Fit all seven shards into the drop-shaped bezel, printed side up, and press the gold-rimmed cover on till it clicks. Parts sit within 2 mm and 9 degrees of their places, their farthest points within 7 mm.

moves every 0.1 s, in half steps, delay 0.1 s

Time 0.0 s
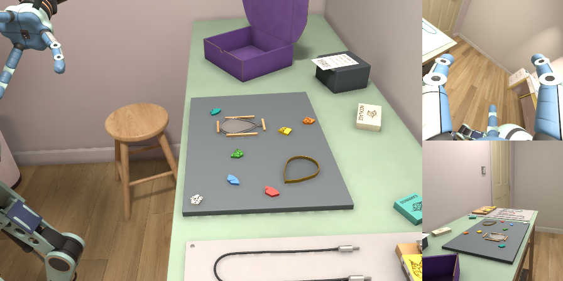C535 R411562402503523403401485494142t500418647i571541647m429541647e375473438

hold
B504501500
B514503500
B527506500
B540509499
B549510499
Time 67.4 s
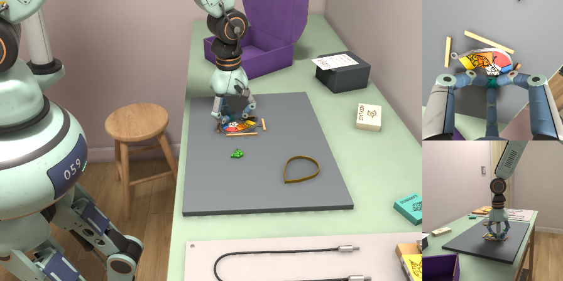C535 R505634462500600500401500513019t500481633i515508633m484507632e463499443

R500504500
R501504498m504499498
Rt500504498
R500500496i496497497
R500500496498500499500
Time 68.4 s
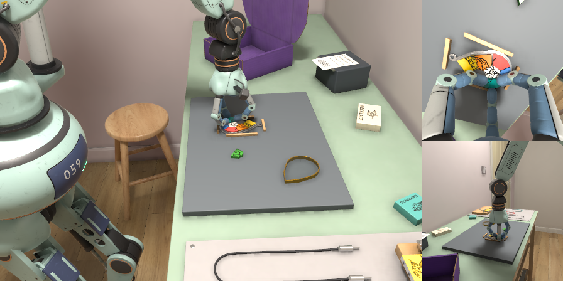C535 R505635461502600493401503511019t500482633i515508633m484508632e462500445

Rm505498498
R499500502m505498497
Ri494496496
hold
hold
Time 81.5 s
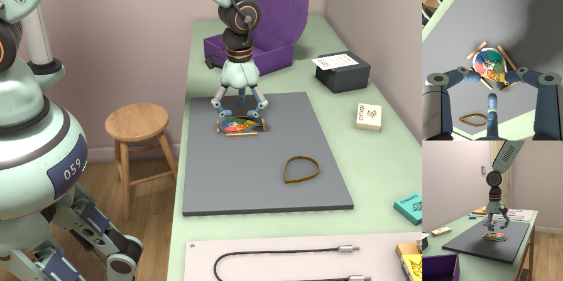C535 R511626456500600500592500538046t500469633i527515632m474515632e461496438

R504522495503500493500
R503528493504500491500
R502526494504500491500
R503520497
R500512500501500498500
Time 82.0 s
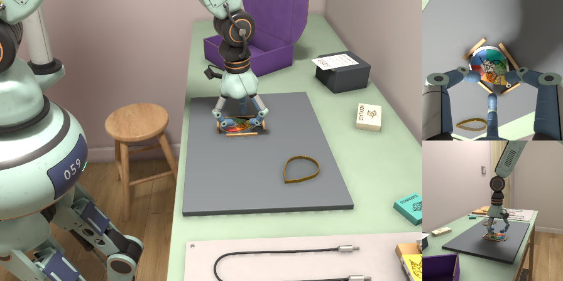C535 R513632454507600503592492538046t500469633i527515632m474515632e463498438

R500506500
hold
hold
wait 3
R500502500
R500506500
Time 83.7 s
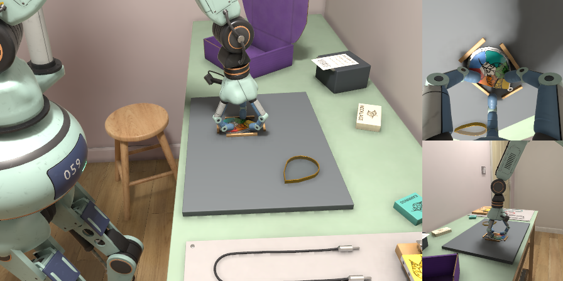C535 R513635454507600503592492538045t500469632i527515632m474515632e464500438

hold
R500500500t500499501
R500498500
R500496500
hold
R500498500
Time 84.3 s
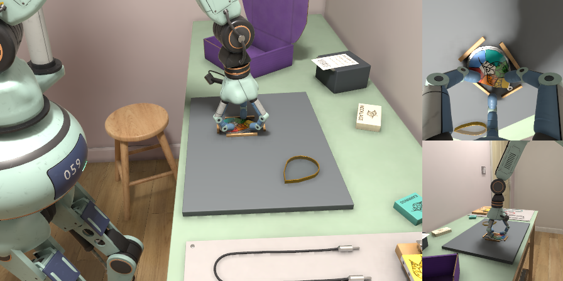C535 R513634454507600503592492538046t500469633i527515632m474515632e464499438

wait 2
R500498500
R500494500
R499488502
R499482502499500502500
R499478504498500506500
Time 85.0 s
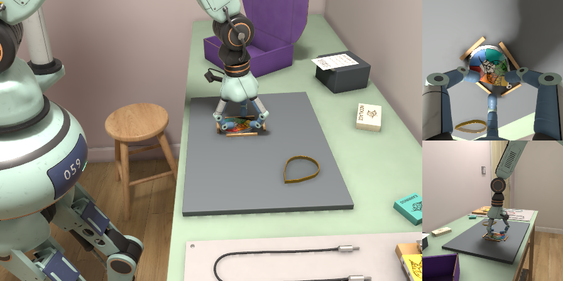C535 R513632454507600503592492538046t500469633i527515632m474515632e463498437

R496476505497500507500
R495478507497500507500
R496482505497500507500
R499490504498500506500
R499496502499500504500
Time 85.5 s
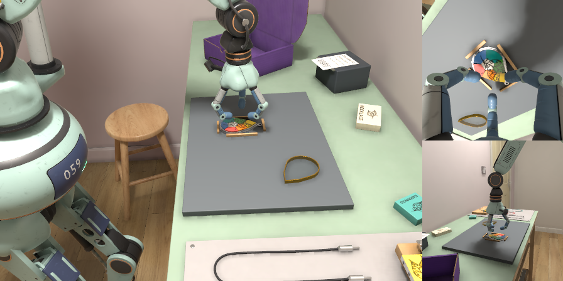C535 R512626456501600500592499538046t500469633i527515632m474515632e461496438

hold
hold
R500500500
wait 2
R504496495501504496500t500496506i511507514m489507514
R510492487502508490500t500484513i514508513m486509513
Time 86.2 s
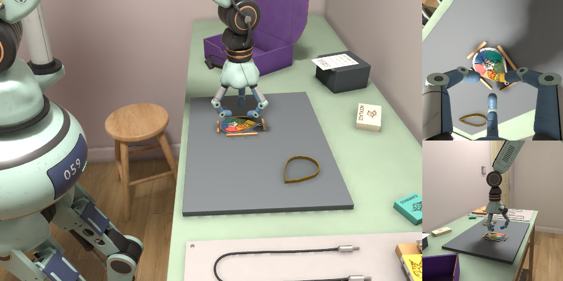C535 R512626455501600500593499537050t500468634i529517636m471516636e461495438

R522494466503514482500t500482512
R535498445505522476500i507505503m492505503
R549500427505530476500t500492503
R560500414506536479500t500498500i503502501
R566500410506540485500
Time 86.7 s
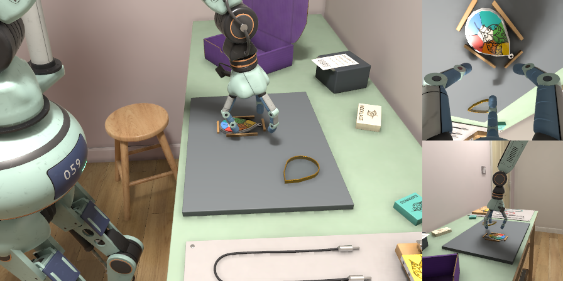C535 R523625439521598502597479514085t500448647i543525646m457525646e461494429

R566502410504540491500
R565504414504538501500
R561506419504534512500
R549512436503526520500
R538516453501520524500
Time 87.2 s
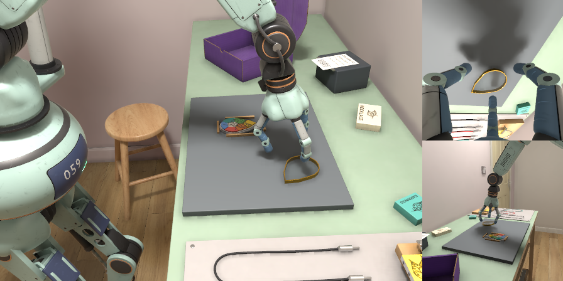C535 R540627417515599499597485481085t500450647i544525646m457525646e469504419

R523514475502512522500
R512510487501506518500
R504506495500502511500
R500504500500500506500
hold
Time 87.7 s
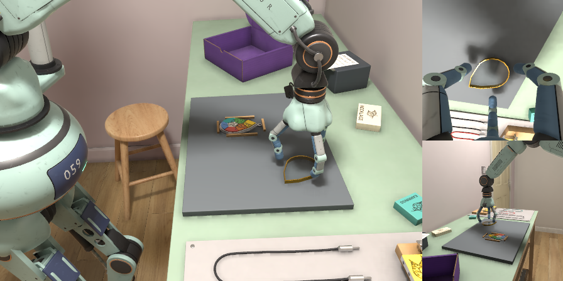C535 R543629413500600500597500475085t500450647i544525646m457525646e475514417

hold
R500500500
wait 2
R500506500
R500510500
R500514500
R500516500
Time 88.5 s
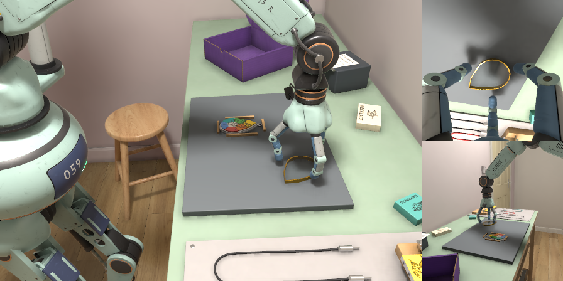C535 R543630413500600500597500475085t500450647i544525646m457525646e475515417

R500516500
R500512500
R500510500500498500500
hold
hold
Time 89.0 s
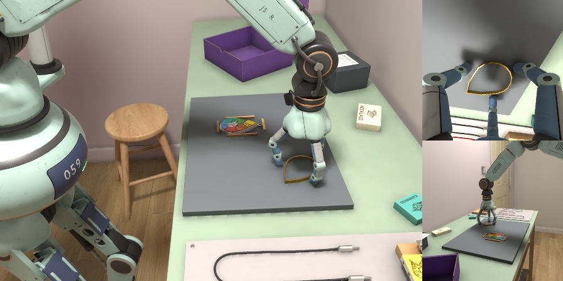C535 R543634413500600500597500475085t500450647i543525646m457525646e476517417

Rt500506500i495497501m505497501
R500502500t500505498i496498499m504498499
Rt500504500i493496500m506496500
Rt500508499i489493498m511493498
Rt500511499i486492498m514492498
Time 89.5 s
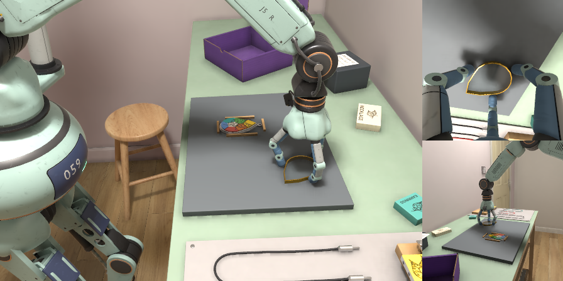C535 R543634413500600500597500476071t500456646i538522646m463522646e476517417

Rt500511498i487493497m512493497
hold
Ri489494497
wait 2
R500500500
R500496500
R500486500
R500478500
R496474505501494498500
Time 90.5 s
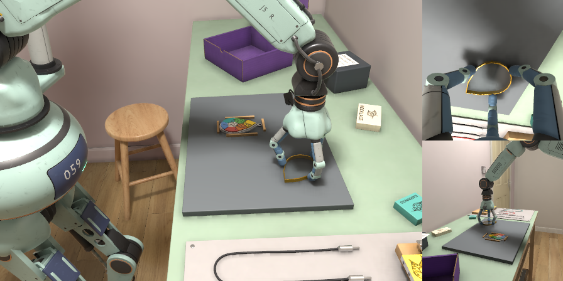C535 R543632413500600500597500476068t500457646i536521646m464521646e475515417

R492472510500486494500
R484474517498472488500
R477478525495458485500
R469486535494444483500
R461492545491432479500
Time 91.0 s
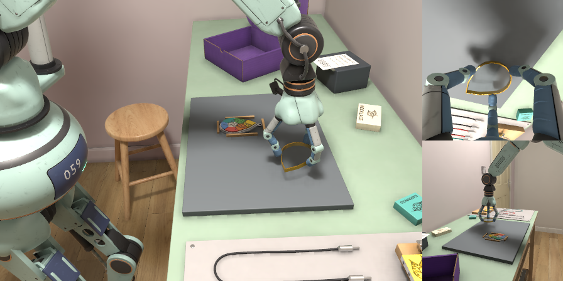C535 R539626418510600499600490501068t500457646i536521646m464521646e469504420

R455496553487420478500
R452498556485416479500
R452500556481414482500
R451500558480414486500
R451500558478414491500
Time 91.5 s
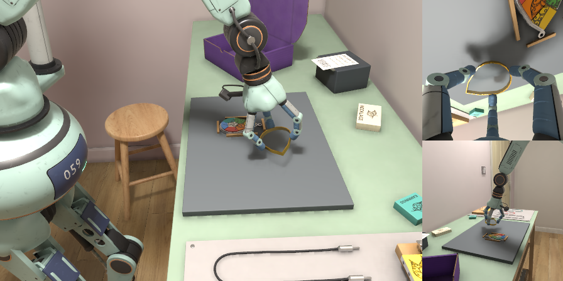C535 R527625433529596501565479573068t500457646i536521646m464521646e460493427

R454500557478416496500
R454502557478416500500
R456502556479418504500
R460500551481426510500
R464502546483434515500
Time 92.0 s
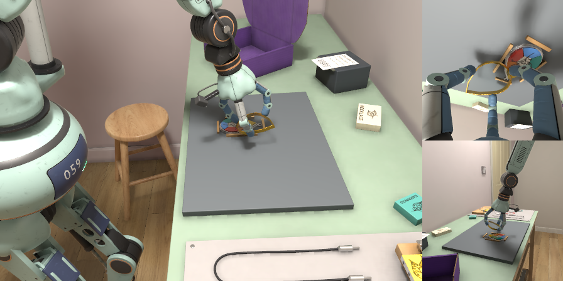C535 R514625448528596505493497600068t500457646i536521646m464521646e456490433

R470506538486442520500
R477508530489454522500
R485514522492466520500
R492518514494478519500
R496518509495488517500
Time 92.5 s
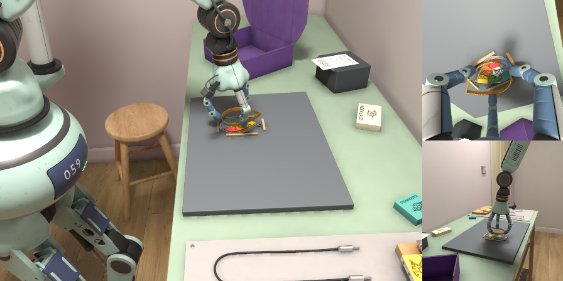C535 R507627456508600502450502587068t500457646i536521646m464521646e459494438

R499512504497494512500
R500508500498498506500
R501504498499500504500
hold
R500500500m510492497
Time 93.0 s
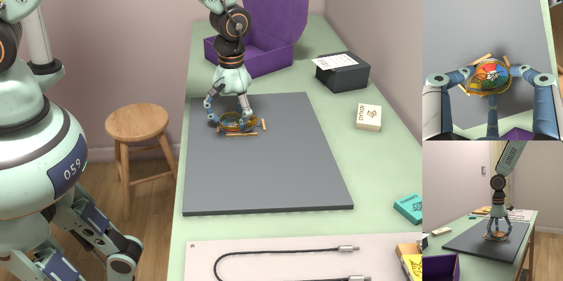C535 R507630457499600500447499585068t500457646i536521646m464521646e461496439

hold
hold
hold
R500504500
R500506500i491493498m511493497
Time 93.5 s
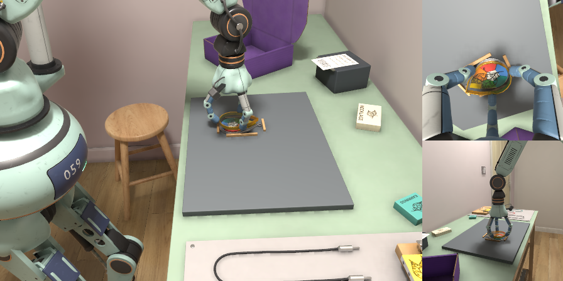C535 R507630457499600500447499585068t500457646i536521645m463520645e461497440

R500508500
R500508500
R500506500
R500504500
hold
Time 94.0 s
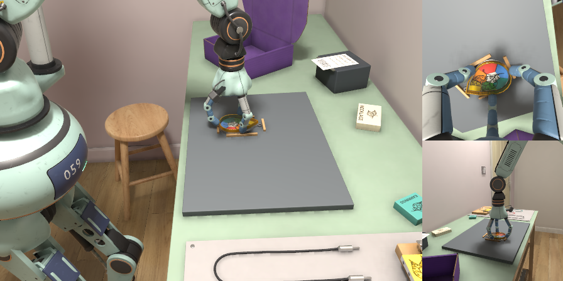C535 R507632457499600500447499585068t500457646i536520646m464521645e462498440

hold
hold
Rt500505499i495497499m505497499
Rt500501500i499500500m501500500
Rt500498500i502501501m498501501
Rt500496500i503502501m497501501
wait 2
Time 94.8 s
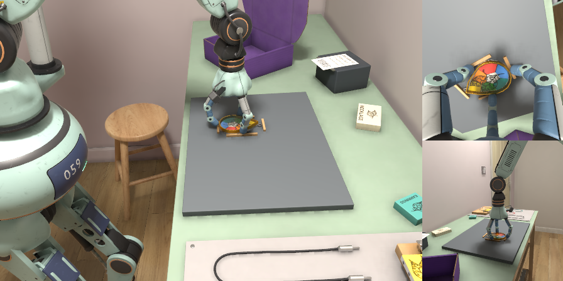C535 R507632457499600500447499585075t500453646i539522647m461522646e462498440

Ri502501500m498501500
hold
Rm499501500
hold
R500498500
R500496500
R500492500
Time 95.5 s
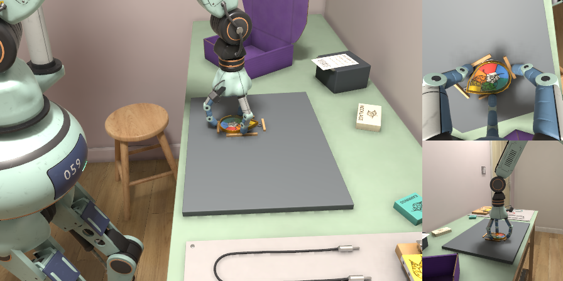C535 R507632457499600500447499585078t500453646i540523646m460523646e462497440

R500488500m499501500
R500490500
hold
hold
R502500501498498499500t500505498i495497496m505497497
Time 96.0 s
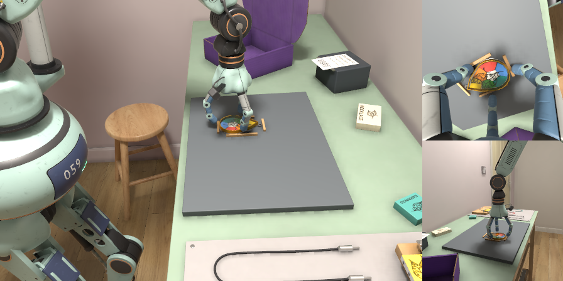C535 R507630457499600500447499585078t500453646i540523646m459524646e461496439

R506498500t500511492i490494489m510494490
R509500499501500498500t500512490i488493487m512493488
R511500500t500511491i495497496m505497496
R511500500t500507498i495497499m506497499
R511500500t500497502i498499498m503499497
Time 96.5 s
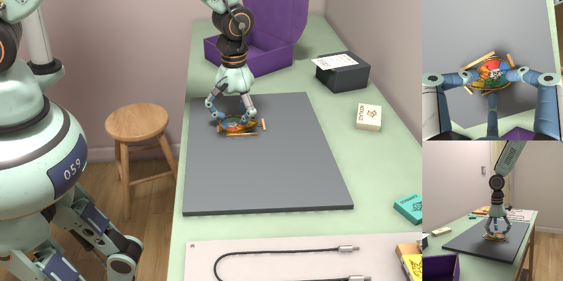C535 R509630457500600500446500584050t500468636i529517637m471517637e462497440

R509502499t500497500i498499496m502499495
R506502500t500499496m500500496
R502504501t500505496m500500499
R500508500t500509495i491495495m509495495
R500512500t500502499i500500499m500499500
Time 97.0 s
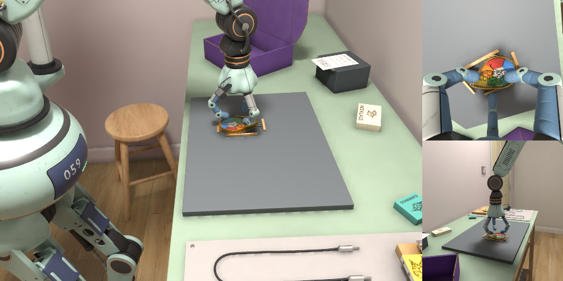C535 R510631457500600500446500584043t500470633i525515632m475515632e463498440

R500514500i502501501m498501501
R500512500
R500512500
R500510500
R500510500
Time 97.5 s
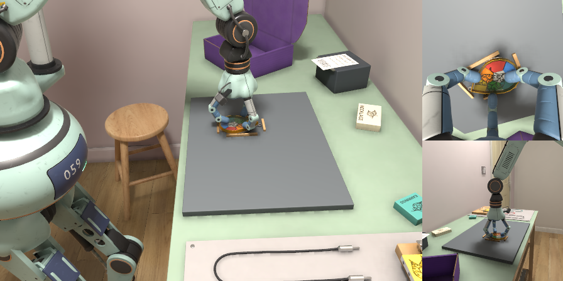C535 R510634457500600500446500584045t500470633i527515632m473515633e464500440

R500512500
R500514500
R500516500t500499500
R500520500
R500524500i500500501
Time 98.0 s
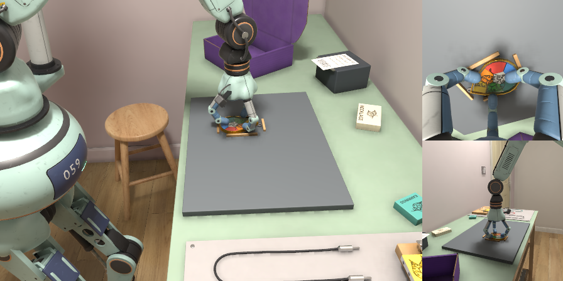C535 R510635457501600500446500584046t500469631i527515631m473516631e465501440

R500528500t500501501i497498500m503498500
R500532500t500503501i495497500m505497499
R500534500
R500534500
Rt500502502
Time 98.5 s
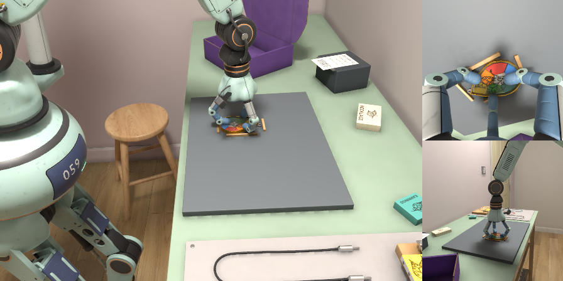C535 R511636457502600500447501585041t500470629i524514628m475515629e465502440

hold
Rt500501503i499499503m502498502
R497526501
R497520501
R499508502
R499498502i500500502
R499490502m500500501
